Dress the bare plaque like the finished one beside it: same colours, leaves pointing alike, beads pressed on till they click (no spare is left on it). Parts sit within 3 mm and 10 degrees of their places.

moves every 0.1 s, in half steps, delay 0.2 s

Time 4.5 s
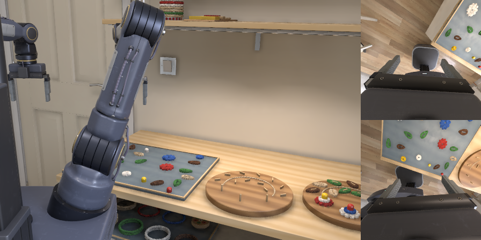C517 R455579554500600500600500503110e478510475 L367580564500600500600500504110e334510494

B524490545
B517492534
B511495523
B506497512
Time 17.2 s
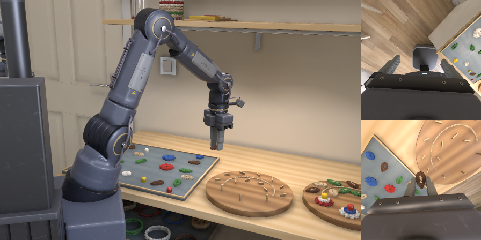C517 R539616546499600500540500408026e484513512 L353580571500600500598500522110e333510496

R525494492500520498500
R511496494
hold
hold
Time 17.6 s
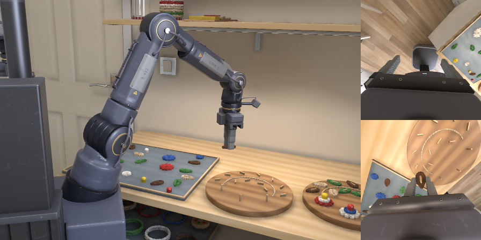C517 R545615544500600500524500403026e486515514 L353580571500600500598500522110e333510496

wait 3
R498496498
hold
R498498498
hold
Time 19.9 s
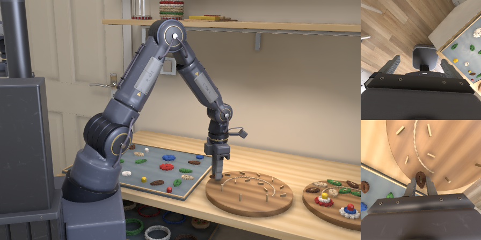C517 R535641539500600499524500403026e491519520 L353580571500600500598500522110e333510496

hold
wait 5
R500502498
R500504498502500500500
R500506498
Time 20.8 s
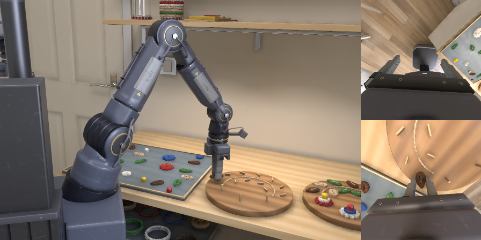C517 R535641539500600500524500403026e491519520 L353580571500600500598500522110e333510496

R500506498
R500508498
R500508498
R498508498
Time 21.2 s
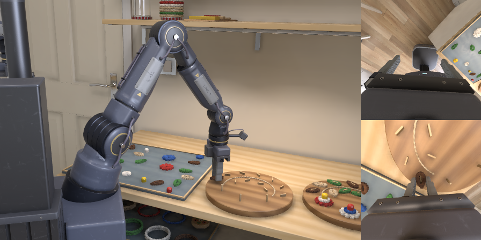C517 R535642539500600500524500403026e492520521 L353580571500600500598500522110e333510496

R498504498
hold
hold
R499498496500500500510
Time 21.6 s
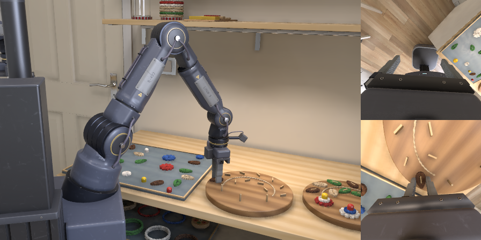C517 R535644539500600500524500403026e493521522 L353580571500600500598500522110e333510496

R499498496500500500503
R500496498
R498480498
R494460503500496500500
R471444521500476500500
R449442544500454500507
R428460561500438500500
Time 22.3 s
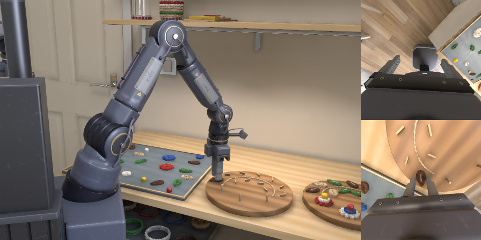C517 R534638540500600500527500404029e488517518 L353580571500600500598500522110e333510496

R419482569500428500500
R415494574500424500500
R413498574500424500500
R413500574500424502500
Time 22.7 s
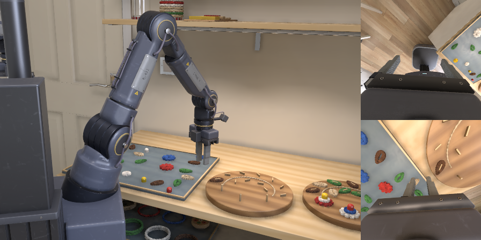C517 R521632551500600500563500423029e484514515 L353580570500600500598500522110e333510496

R415500574500424502500
R415498574500424500500
R413498574502424500500e504514536
R413498574502424502500
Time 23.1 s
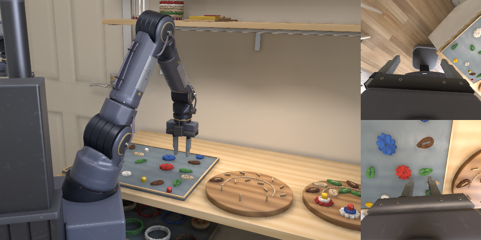C517 R502632568500600500595500470036e483515519 L353580571500600500598500522110e333510496

R415498574500424502500
R414498576500424500500
R415500574500426500500
R417502571502426500500
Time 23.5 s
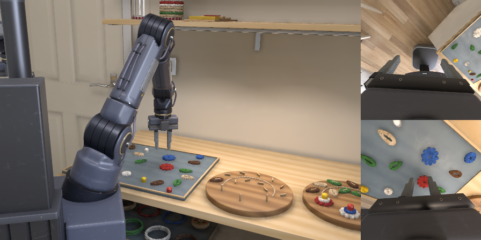C517 R483631584500600500596500527036e483518528 L353580570500600500598500522110e333510496

R422506566502432500500
R438516551500446502500
R456526538500460502500
R479528520502480500500
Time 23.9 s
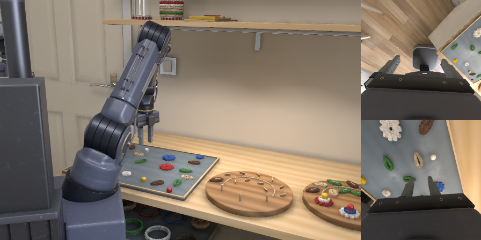C517 R466632600500600500568500573036e480524541 L353580571500600500598500522110e333510496

R493524505502494500500
R500512498
R501504496
hold
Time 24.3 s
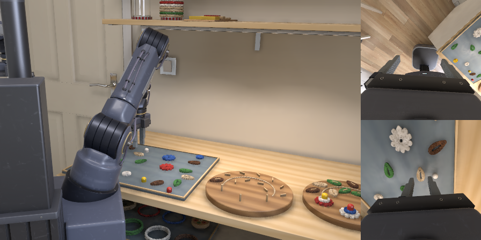C517 R460638605500600500553500585036e479529548 L353580570500600500598500522110e332510495

R500498498
hold
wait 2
R500518498
R500536498500498500500
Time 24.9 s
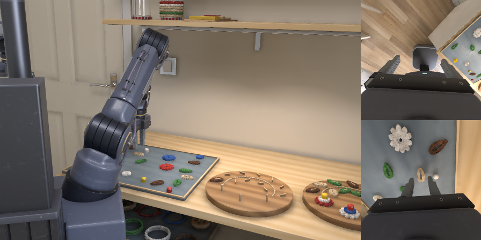C517 R460639605500600500554500584036e479529548 L353580570500600500598500522110e332510496

R499538496
R500528498
R500516498
R500508498500500500486
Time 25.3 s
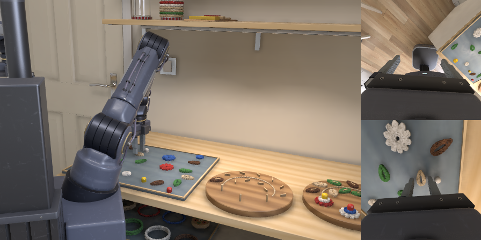C517 R460645605500600500553500585036e479532551 L353580571500600500598500522110e333510496

hold
hold
hold
hold
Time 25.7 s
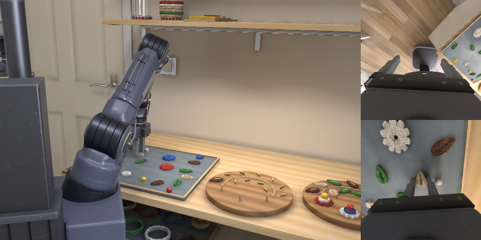C517 R460647605500600500553500585027e479533553 L353580570500600500598500522110e332510496

hold
R500478498500500500494
R503458495
R522436484500498500500
R545428468500496500500
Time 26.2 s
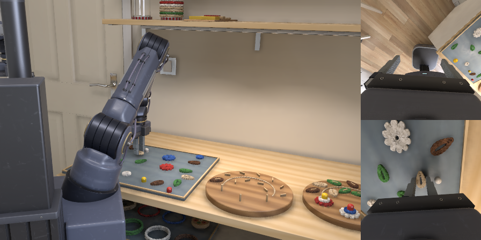C517 R460644605500600500553500585026e479532552 L353580571500600500598500522110e332510496

R570444449500494500500
R589470438500490500500
R600488432500490500500
R602496431500490500500
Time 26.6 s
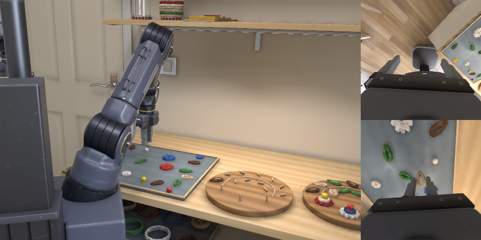C517 R474632596500600500549500587026e484523536 L353580570500600500598500522110e333510496

R600500432500490500500
R601500429500490498500
R599498430500490498500
R598498432498490500500
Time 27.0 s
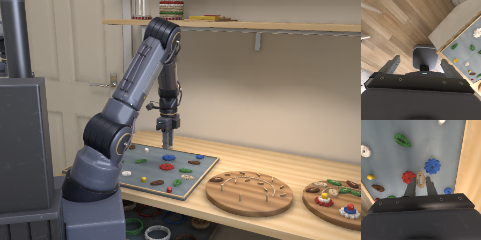C517 R494632583499600500543500590026e488520527 L353580570500600500598500522110e333510496

R600498432500490500500
R600498432500490500500
R600498432500490498500
R600500432500490498500
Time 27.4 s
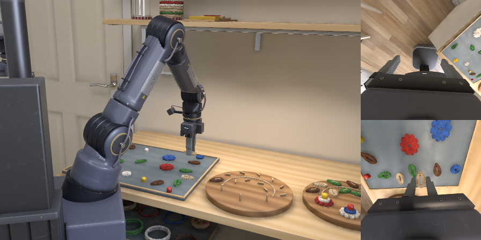C517 R516632569499600500536500593026e490518519 L353580570500600500598500522110e333510496

R594504435500490500500
R587510438500492500500
R567524452500494498500
R543536470500494498500
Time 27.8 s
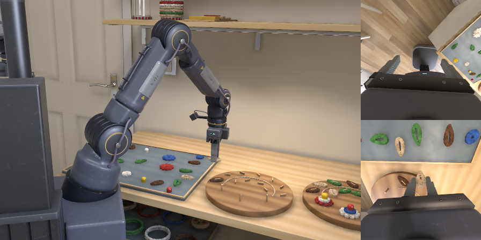C517 R537632555499600500529500596026e494520516 L353580570500600500598500522110e333510496

R522534484
R505524495
R498512498
hold
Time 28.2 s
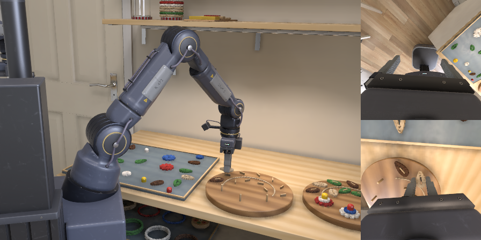C517 R546639549500600500526501596026e500525517 L353580571500600500598500522110e333510496

hold
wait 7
R500500498
R500502498
R502504498
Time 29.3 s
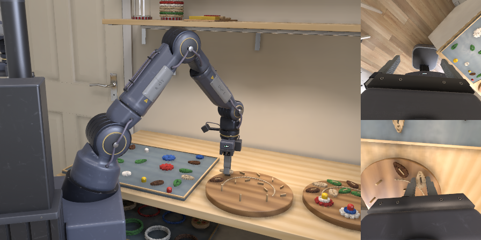C517 R545641549500600499526501596026e501526517 L353580571500600500598500522110e333510496

R500506498
R500508498
R498508498
R498506498
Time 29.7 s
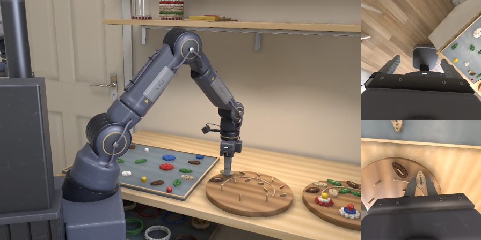C517 R546642549500600499526501596026e502527518 L353580571500600500598500522110e333510496

R498506498
R499506496
hold
hold
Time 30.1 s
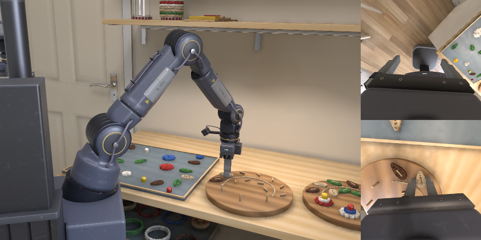C517 R546644549500600499526501596026e503527518 L353580571500600500598500522110e333510496

hold
R498500498500500500510
R498500498500500500503
R498488498
R498470498
R479450506502502500500
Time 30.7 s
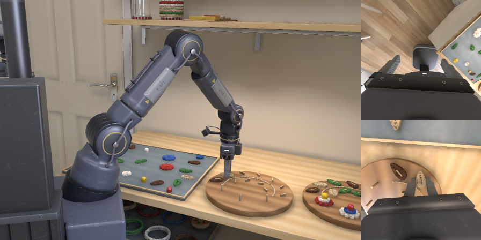C517 R546644549500600499526501596034e503527518 L353580571500600500598500522110e333510496

R444440518502504500500
R412448530500508500507
R393470537500512500500
R385490540500512500500
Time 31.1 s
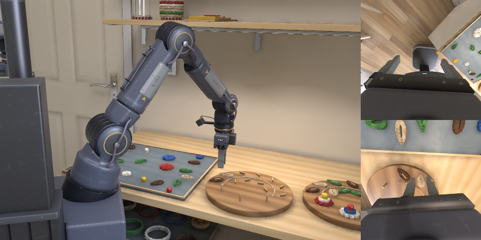C517 R538634552500600500529500596029e497522516 L353580570500600500598500522110e333510496

R382498543500512500500
R381498541500514502500
R381498541500514502500
R383498541500514500500
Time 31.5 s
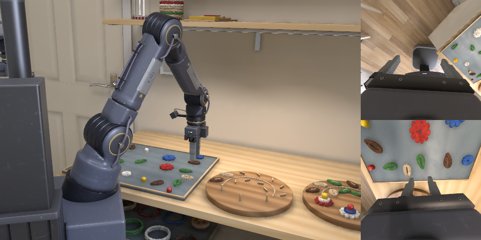C517 R510632562500600500539500592036e487515514 L353580571500600500598500522110e333510496

R380500543500514500500
R380500543500514502500
R381498541500514502500
R383498541500514500500e495512543
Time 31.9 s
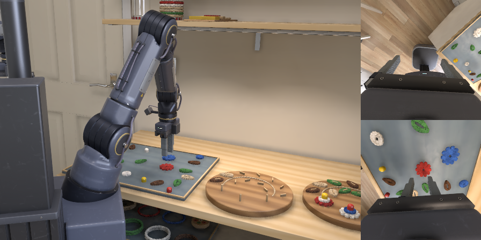C517 R488632570500600500546500589036e485515517 L353580570500600500598500522110e333510496

R379498541500514500500
R384500543500514502500
R387502540500512502500
R402510533502510500500
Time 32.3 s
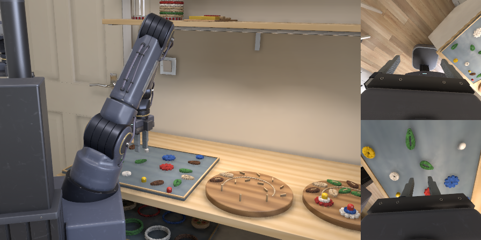C517 R459632581500600499556500583036e482518530 L353580570500600500598500522110e333510496

R425522525502508500500
R452528517500506502500
R481526505
R496518499
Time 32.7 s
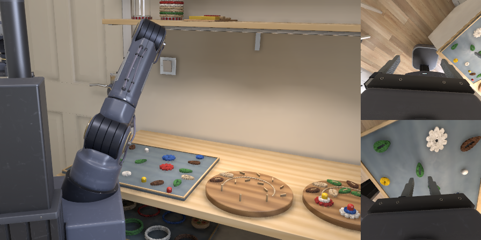C517 R442636587500600500561500579036e476523542 L353580571500600500598500522110e333510496

hold
hold
hold
hold
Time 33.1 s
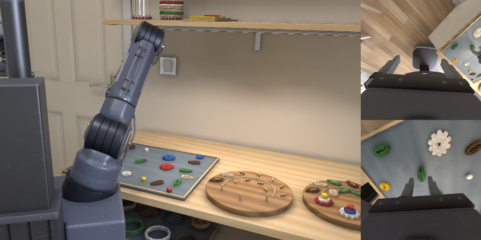C517 R441639587500600500561500579036e475524544 L353580570500600500598500522110e332510496

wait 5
R502500500
hold
hold
hold
R500518498
R502536500
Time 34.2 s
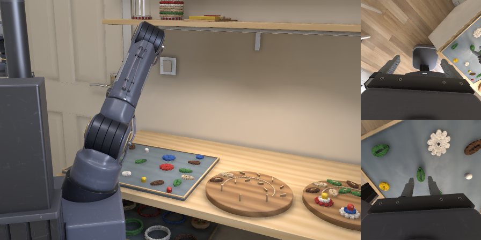C517 R442639587500600500561500579036e475524544 L353580570500600500598500522110e333510496

R502538498
R502528498
R500516498
R500506498500500500486
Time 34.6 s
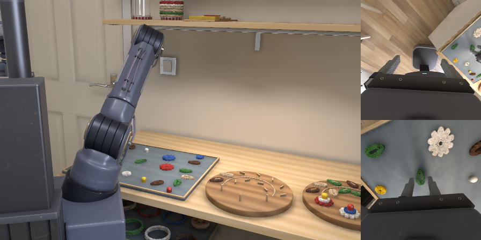C517 R442646587500600499561501579036e474527548 L353580571500600500598500522110e333510496

hold
hold
hold
hold
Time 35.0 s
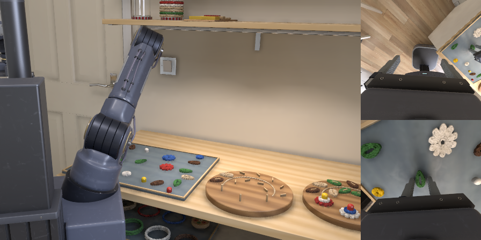C517 R442647587500600499561501579027e474528549 L353580570500600500598500522110e332510496

hold
R500478498502500500494
R506456497
R529434489
R559428479498502500500
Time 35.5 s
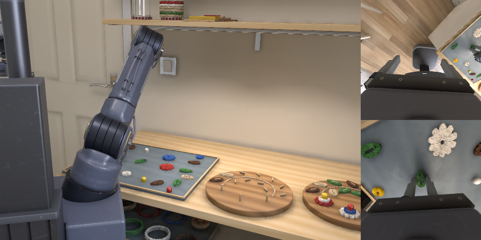C517 R442646587500600500561500579026e474527548 L353580571500600500598500522110e333510496

R592448470498504500500
R612474466
R622492464500504500500
R619498463500504498500
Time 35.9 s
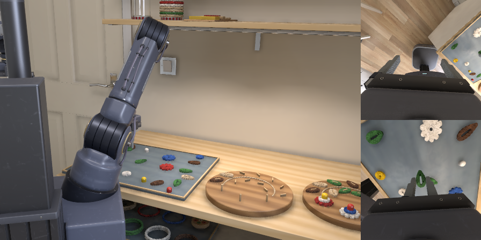C517 R458632583499600500562500578026e482518530 L353580570500600500598500522110e332510496

R621498462500504498500
R621498462500504500500
R619498463500504500500
R619500463500504498500
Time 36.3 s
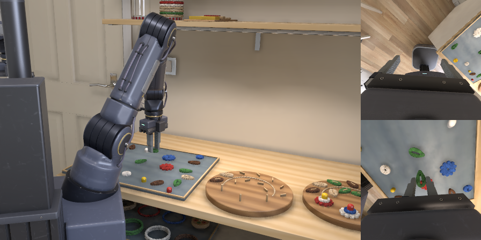C517 R484632575499600500564501576026e485516520 L353580570500600500598500522110e333510496

R621498462
R621498462502504498500
R623498462
R619498463500504500500
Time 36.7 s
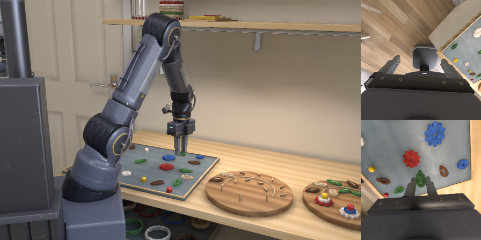C517 R507632569499600500566501575026e488517518 L353580570500600500598500522110e333510496

R621500462
R619500463500504498500e545530502
R613502464500504498500
R610508465
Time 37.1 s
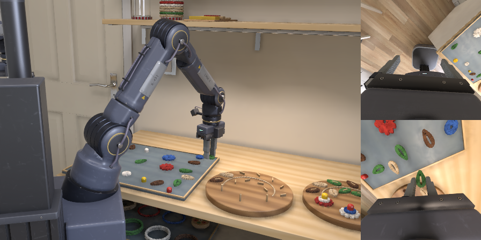C517 R537632560499600500569501573026e497522518 L353580571500600500598500522110e333510496

R585522473500502500500
R558534482
R527534489502502498500
R507526495
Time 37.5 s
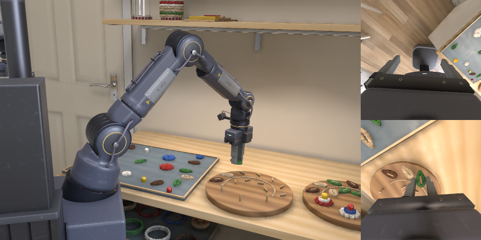C517 R558636554499600499570501571026e507531520 L353580571500600500598500522110e333510496

R498512498
hold
hold
R498498498
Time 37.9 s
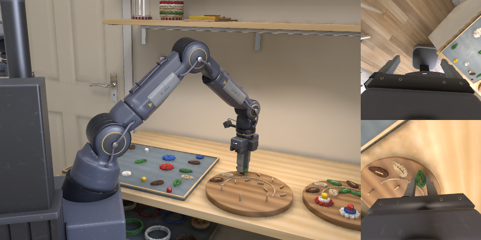C517 R560641553500600500571500571026e508533520 L353580570500600500598500522110e332510496

hold
hold
R498498498
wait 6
R498500498500502500500
R497504496
R497506496
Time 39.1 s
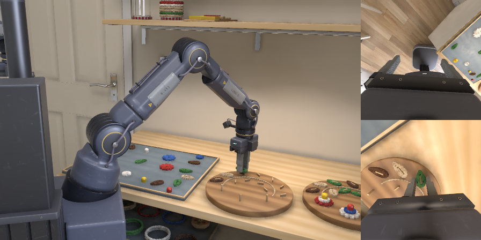C517 R560641553500600500571500571026e508533520 L353580570500600500598500522110e333510496

R500506498
R500508498
R500508498
R498508498
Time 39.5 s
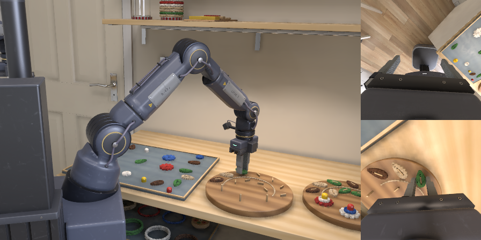C517 R560642553500600500571500570026e509534520 L353580570500600500598500522110e333510496

R498504498
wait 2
R498500498500500500510
R498500498500500500503
R498490498
R498472498
